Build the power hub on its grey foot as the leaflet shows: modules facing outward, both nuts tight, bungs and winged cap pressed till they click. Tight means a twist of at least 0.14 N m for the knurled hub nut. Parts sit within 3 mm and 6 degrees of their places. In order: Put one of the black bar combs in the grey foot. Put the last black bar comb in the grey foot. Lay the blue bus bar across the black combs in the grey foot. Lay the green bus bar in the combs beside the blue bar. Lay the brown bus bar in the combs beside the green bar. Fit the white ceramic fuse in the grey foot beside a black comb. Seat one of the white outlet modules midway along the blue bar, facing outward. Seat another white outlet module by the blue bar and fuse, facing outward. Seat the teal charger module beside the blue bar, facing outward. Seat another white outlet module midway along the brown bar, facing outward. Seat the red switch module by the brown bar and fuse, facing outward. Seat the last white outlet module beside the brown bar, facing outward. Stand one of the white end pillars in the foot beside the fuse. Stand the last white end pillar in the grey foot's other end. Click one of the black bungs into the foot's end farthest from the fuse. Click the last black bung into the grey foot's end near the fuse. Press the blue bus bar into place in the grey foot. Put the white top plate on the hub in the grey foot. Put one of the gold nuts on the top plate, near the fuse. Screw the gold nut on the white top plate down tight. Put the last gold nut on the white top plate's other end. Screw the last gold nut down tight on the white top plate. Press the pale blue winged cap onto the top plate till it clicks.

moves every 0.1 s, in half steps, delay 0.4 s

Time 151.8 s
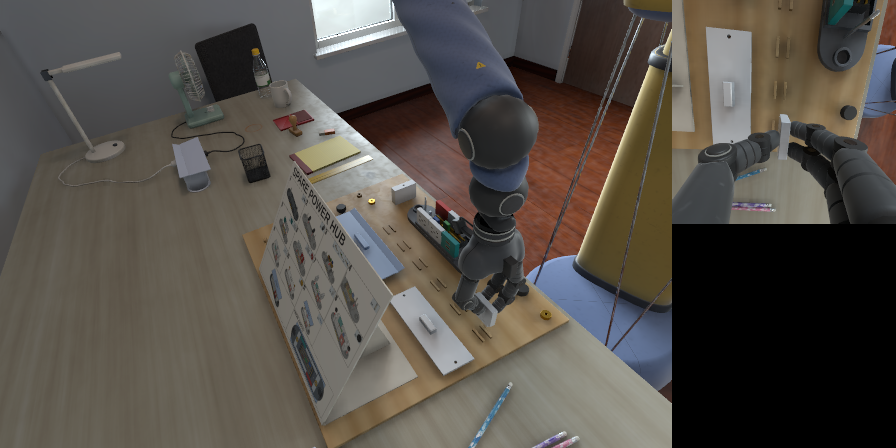C540 R548650366506600503590493542007t500485676i515514678m485513678e519517461

R519478618e480484602
R519494620e485492606
R517522607e494514590
R514558585e501534569
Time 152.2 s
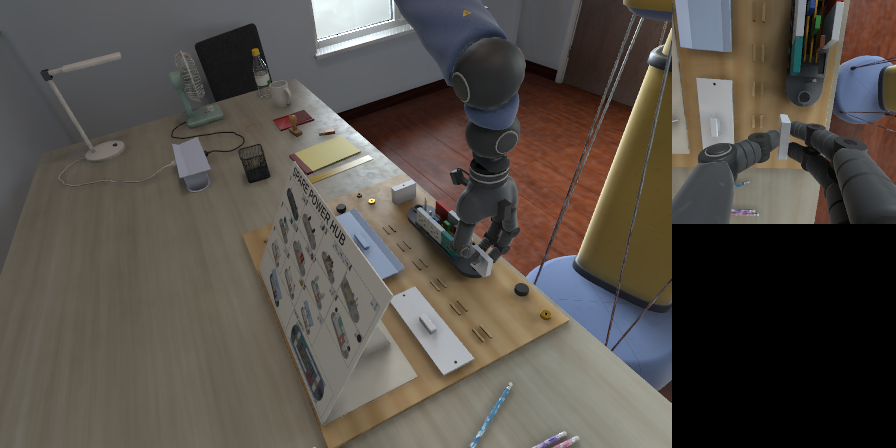C540 R551641389506600502590494542007t500485676i515514678m485513678e512512483

R509574553e506542538
R506566523e507538515
R503540504500502500500e505522503
R504518499e502512502
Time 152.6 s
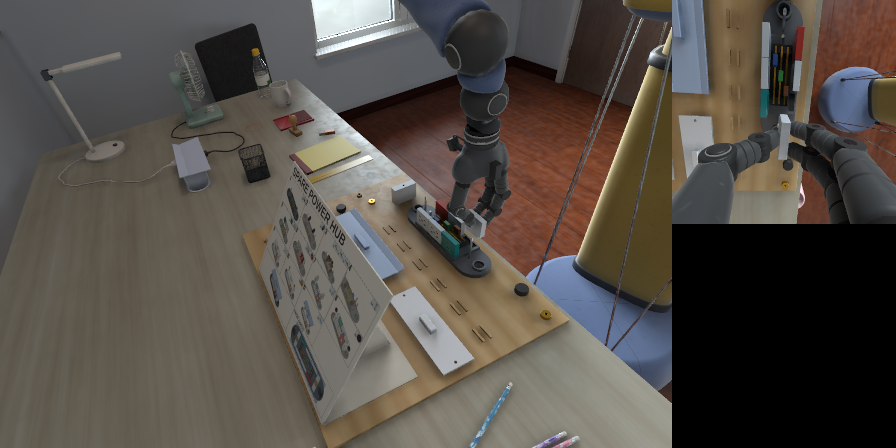C540 R554642412506600503590493542007t500485676i515514678m485513678e511514501

hold
hold
hold
hold
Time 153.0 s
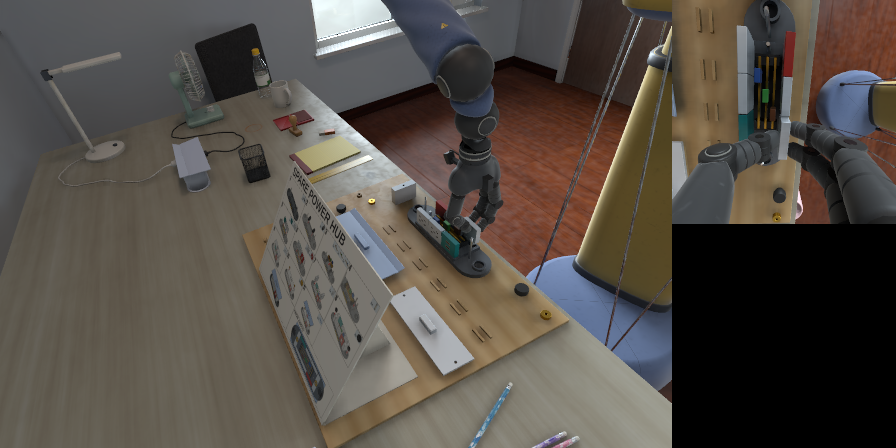C540 R555655417507600503591492541007t500485676i515514678m485513678e512519502

hold
hold
R502502502500498500500
R500508502500494500500
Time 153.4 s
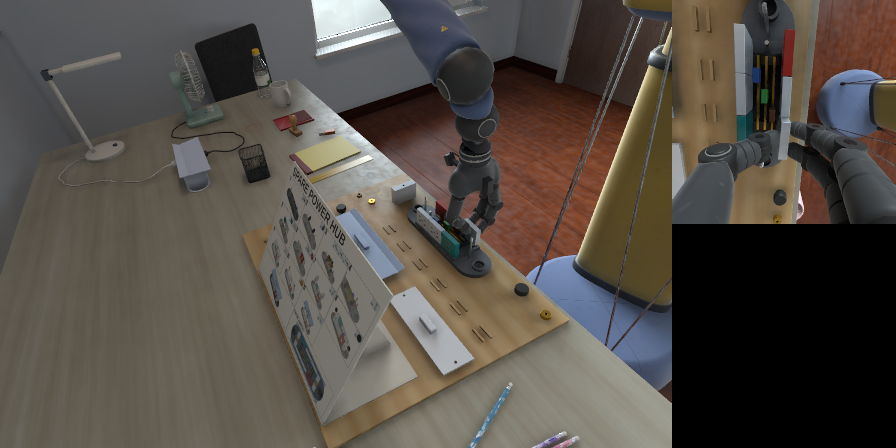C540 R555655417507600503591493541007t500485676i515514678m485513678e512519503

R500514502
R502512502
R504508501
hold
hold
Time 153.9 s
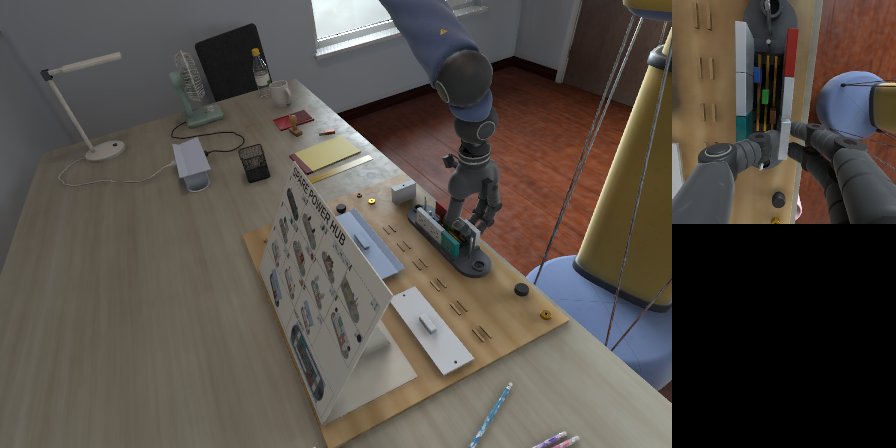C540 R555657417507600503590492544006t500485676i515515678m485513678e512520502

hold
hold
hold
hold
R502502502
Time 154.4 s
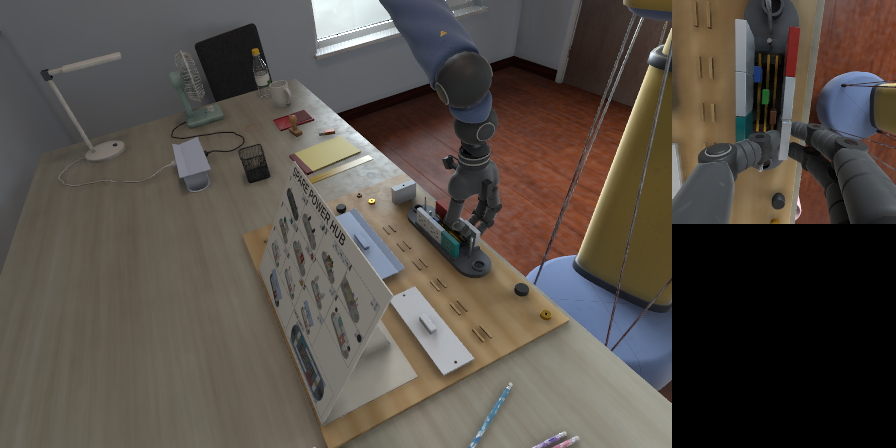C540 R555657417507600503590493544006t500485676i515515677m485514678e512520503

R502494502
R504488501
R504484499
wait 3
R502496500
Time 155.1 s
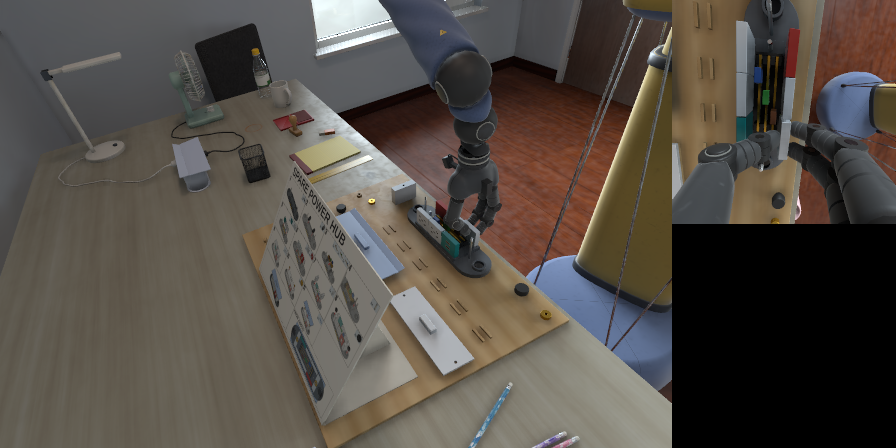C540 R555656418507600503590492544007t500485676i515515677m485513678e512519503

hold
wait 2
R502504502498500500500
R503510504496500499500
R503514504
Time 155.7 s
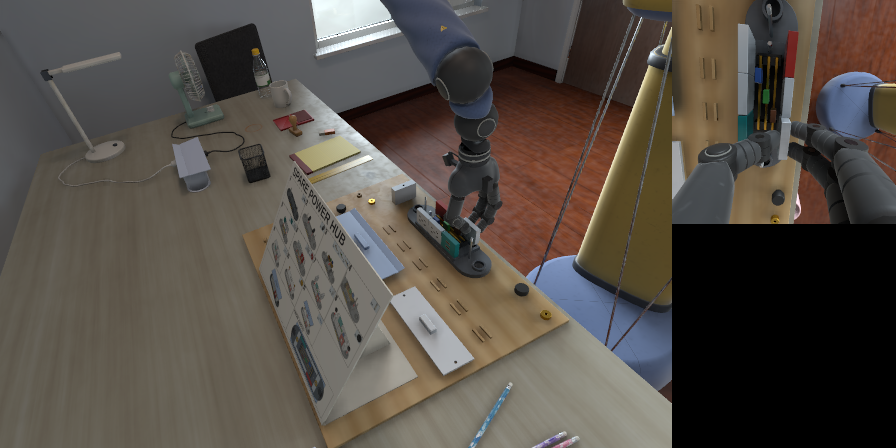C540 R555655417507600503590492544007t500485676i515515677m485513678e512519503

R502514500
hold
R502502498
R502498500
hold
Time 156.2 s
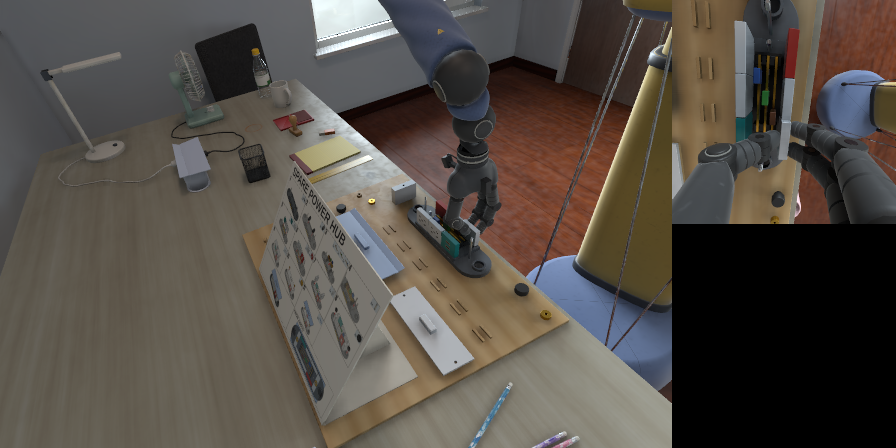C540 R555657418508600501590493544007t500485676i515515677m485514678e512521505

hold
hold
hold
Rt500507497i500495498m500493497
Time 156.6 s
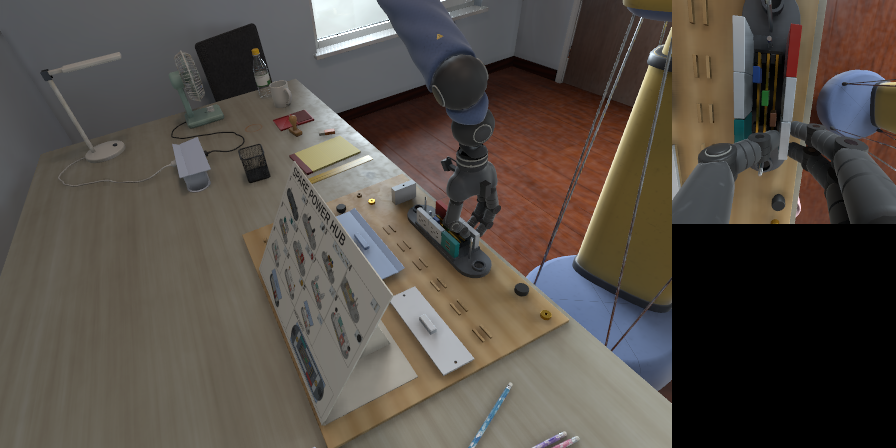C540 R555658418508600502590492544007t500485676i515515677m485514678e512521505

Rt500499500i500499500m500499500
Rt500499500i500502500m500501500
Rt500498500i500503500m500503500
Rt500497500i500504500m500504500
Rt500492500i500508500m500510500
Rt500492500
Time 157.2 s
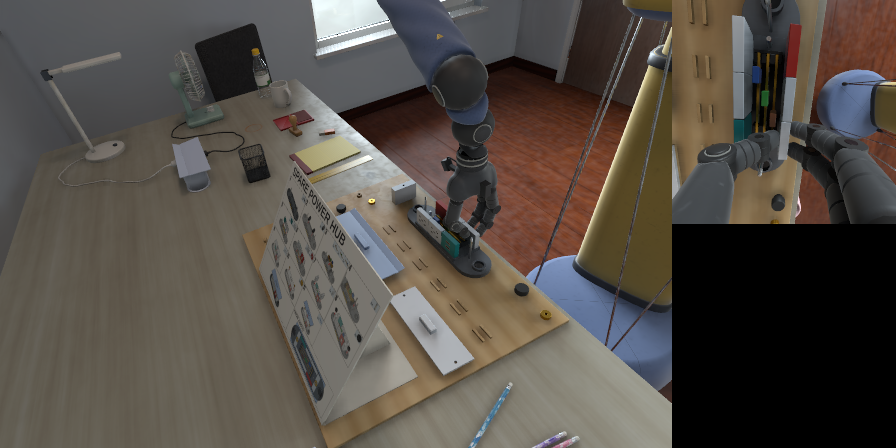C540 R555658418508600501590493544009t500483677i515515678m485514679e512521505

hold
hold
hold
R502486500i500501500
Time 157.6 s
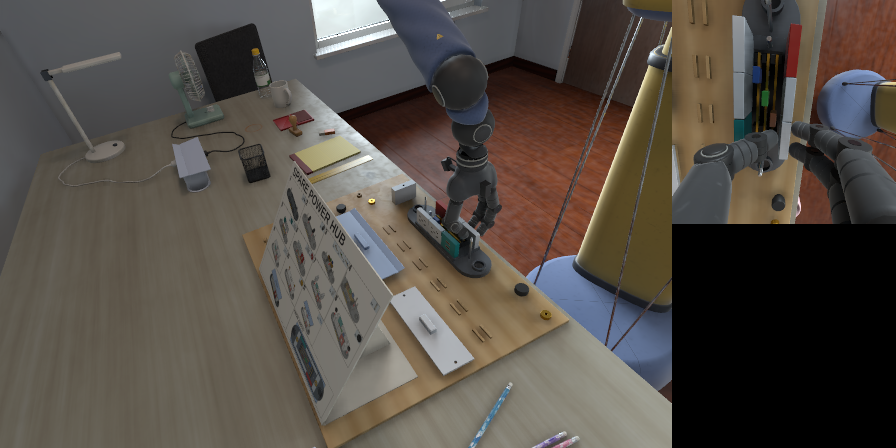C540 R555658418508600501590493544021t500477677i515521678m485521679e512521505

R502468500
R494452513500488500500
R481446535500466500500e491452534
R465452560500442502500
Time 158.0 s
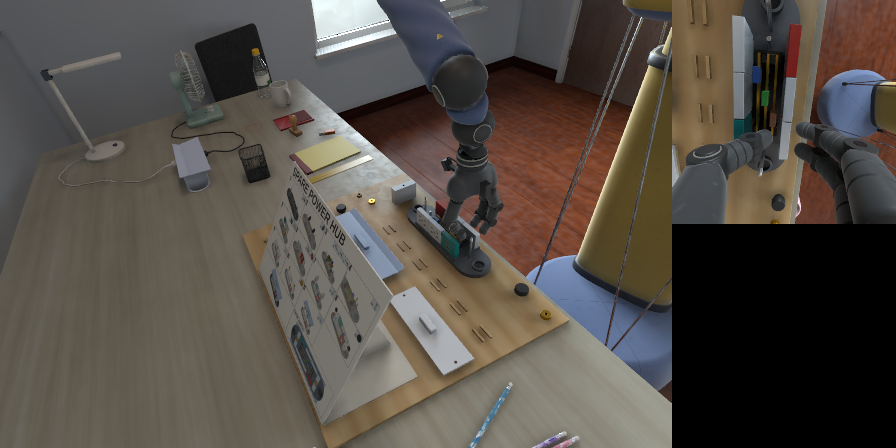C540 R555657418508600501590493544029t500474677i515525678m485525679e512521505

R453472583502426502500
R447488596502420502500
R443496600502418502500e504466585
R443500600500416502500e508468588
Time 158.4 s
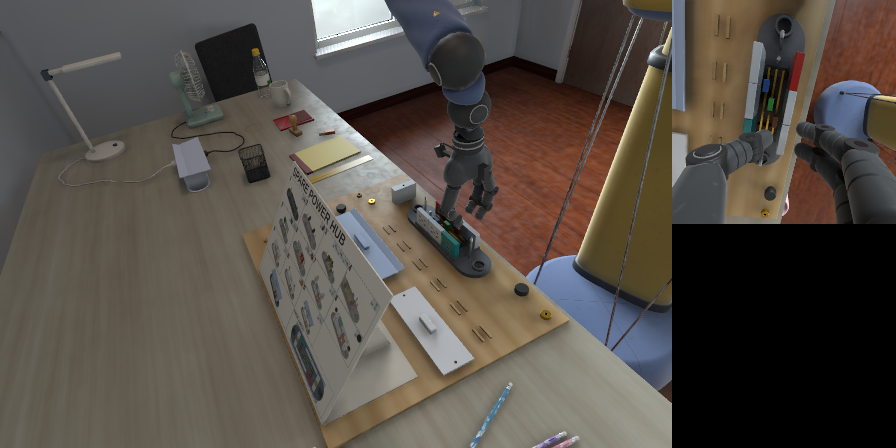C540 R550648424506600502578493563029t500474677i515525678m485525679e510512512

R445500598500418502500e512472589
R447500598500420502500e517476592
R446502594500422502500e520480588
R446508594500422502500e525486589
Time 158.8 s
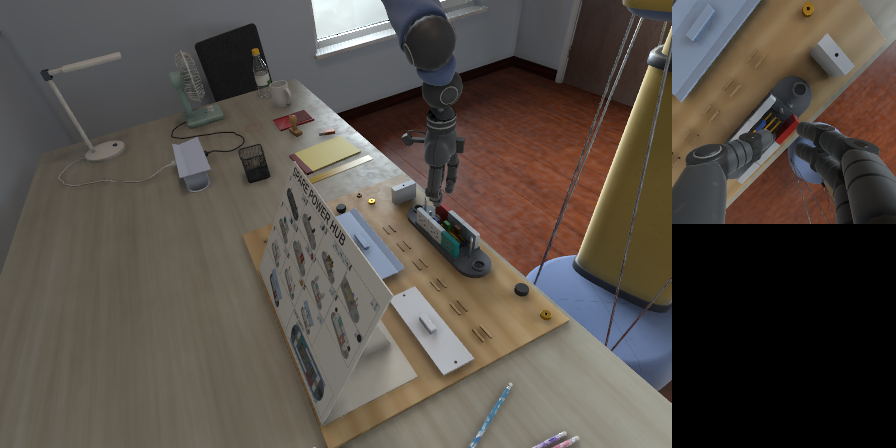C540 R538647445503600506530494595029t500474677i515525678m485525679e511505529

R457520574500440502500e520494572
R477532544500466502500e512510537
R492528515500486502500e503512508
R498514502
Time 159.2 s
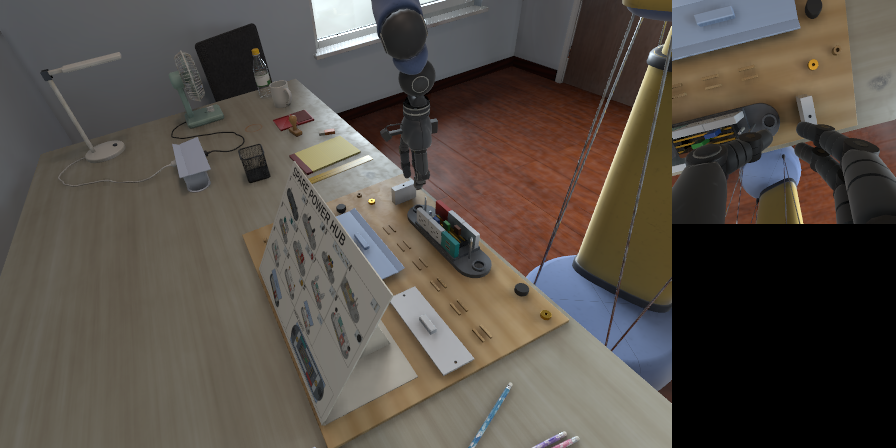C540 R527648465499600506474494596029t500474677i515525678m485525679e515500548

hold
hold
hold
R504496501
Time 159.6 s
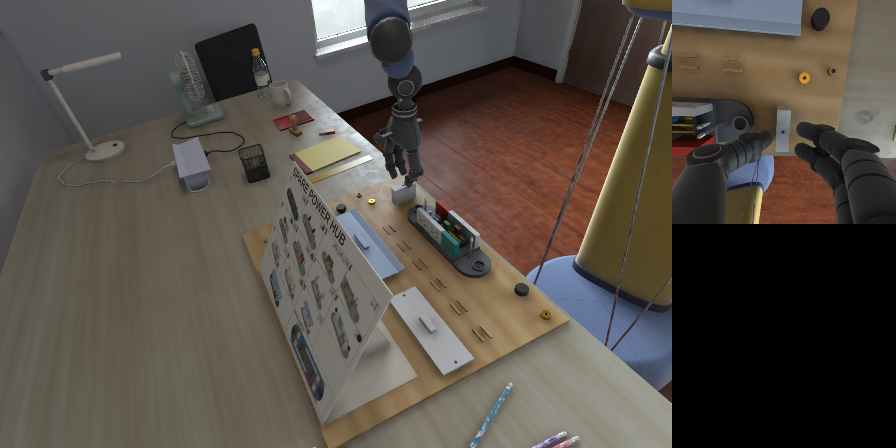C540 R523654471498600505458494591029t500474677i515525678m485525679e517501552

hold
hold
hold
hold
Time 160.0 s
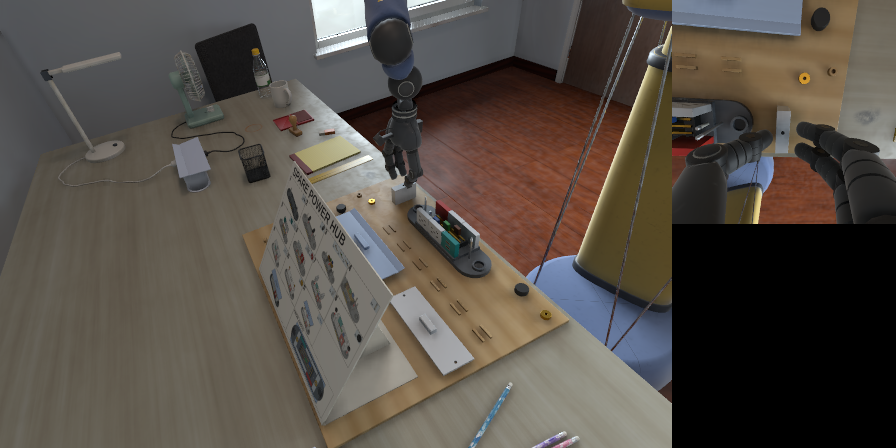C540 R523654471498600505459494591029t500474677i515525678m485525679e517501552

R504510499
R504524497498498500500
R504532497e504532499
R502526500e508536509
R502516502e506524511
Re505514507
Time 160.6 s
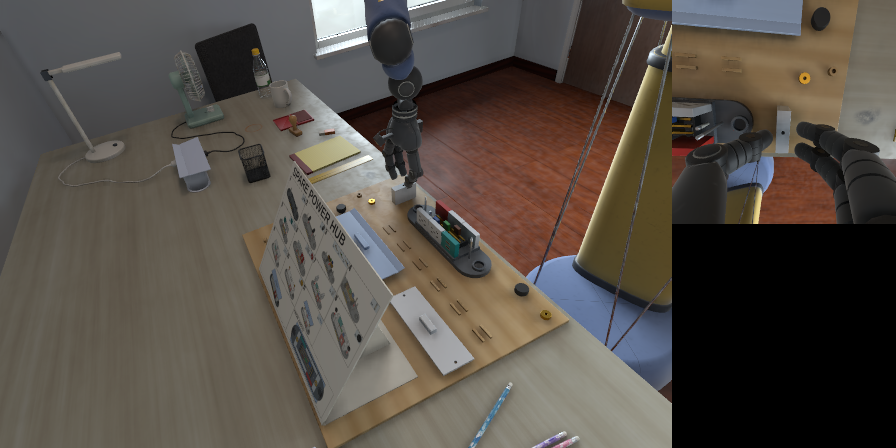C540 R523655471498600505459494591029t500474677i515525678m485525679e517503551

hold
hold
hold
hold
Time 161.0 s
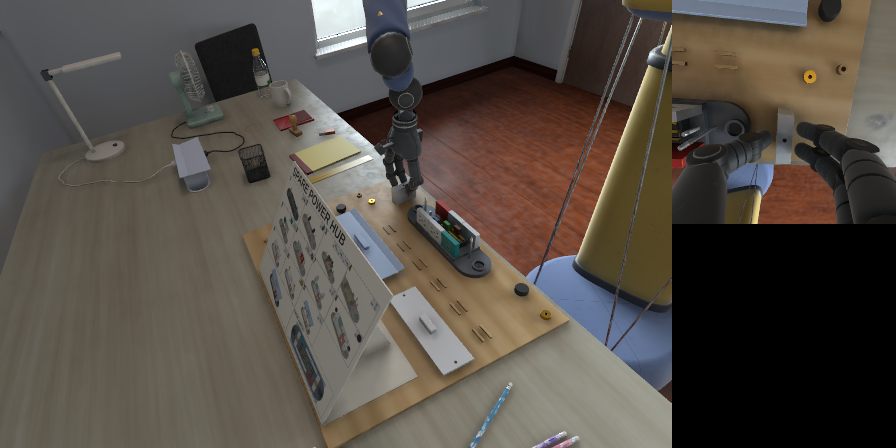C540 R523661471498600505458495591029t500474677i515525678m485525679e517507552

Rt500508500i500493500m500494499
Rt500511500i500489500
Rt500505500m500494500
Ri500501500m500495500
Rt500505498i500498499m500498499
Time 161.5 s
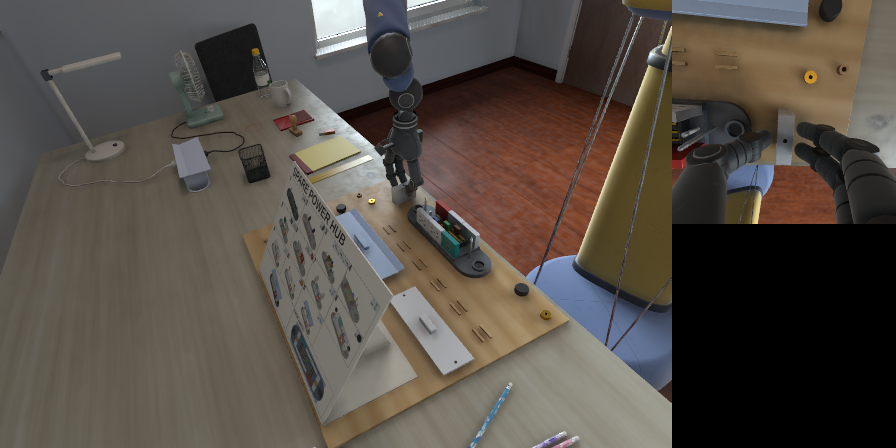C540 R523661470498600505458495591029t500474677i515525678m485525679e518508552

Rt500511496i500494498m500495498
Rt500516494i500489496m500492496
Rt500515494i500488496m500490496
R502490500i500487495m500489496
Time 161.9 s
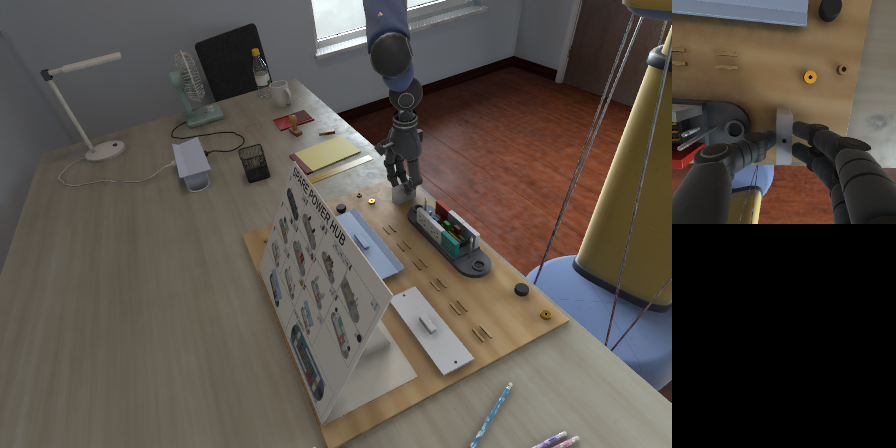C540 R523661470497600505458495591018t500479677i515519678m485519679e518508552

R502482500
R505464493
R511444482i500488496
R520426460
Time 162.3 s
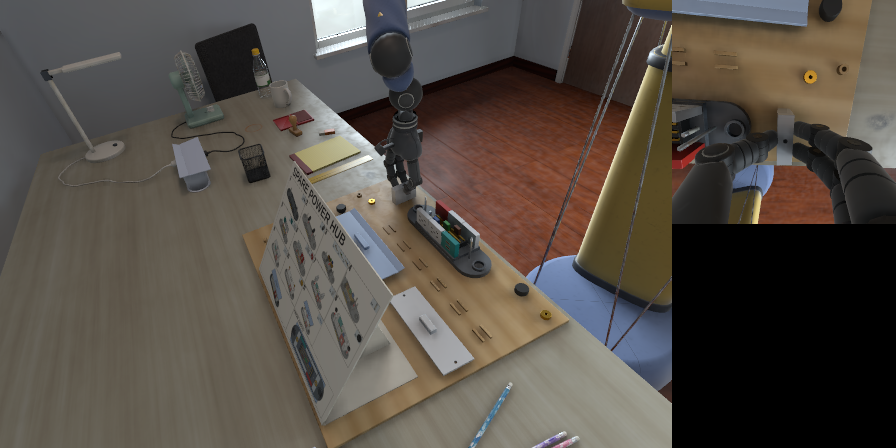C540 R523661470498600505458495591015t500482676i515519678m485520678e518507552

R532418434e483472456
R541422414e475470433
R544432406
R538458419
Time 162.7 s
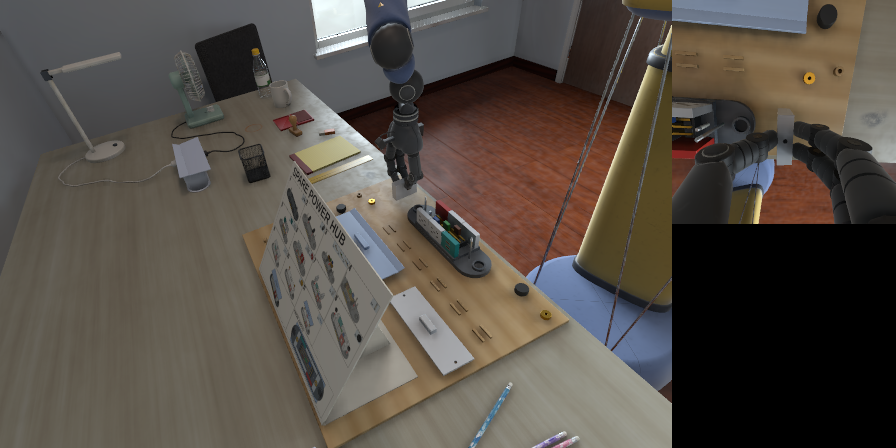C540 R524652468497600504458495591015t500482676i515519678m485520678e517504553

R524496449
R513518480
R507512495
hold
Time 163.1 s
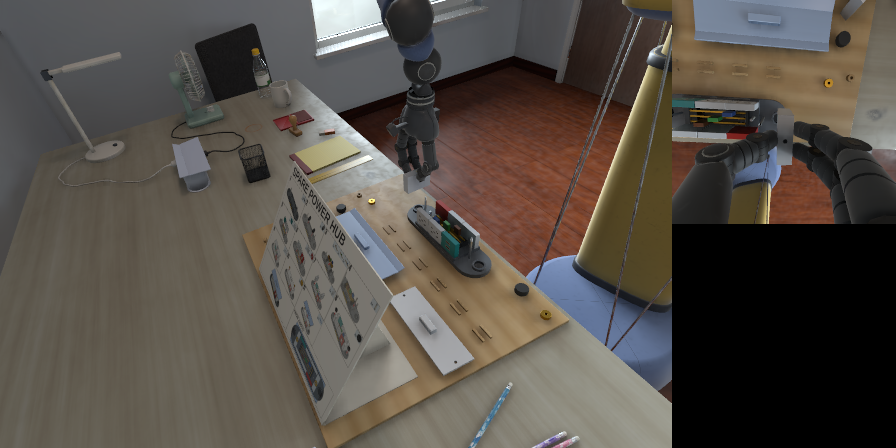C540 R532638451497600504458495591015t500482676i515519678m485520678e512499537

hold
hold
hold
hold
